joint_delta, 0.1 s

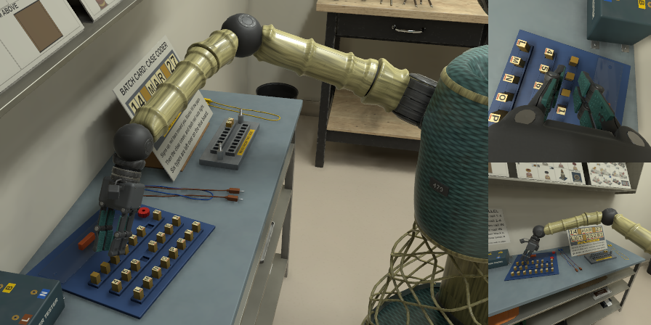R joints 116 37 55 79 115 44 -1, 983 -222 72, 44 30 -85, 55 -83 0, 26. Torso joints 450. Base. Camera 1294 830 939, -45 -72 -52, -85 53 1

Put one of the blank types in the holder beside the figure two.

R495499496501496496501500 B500500500
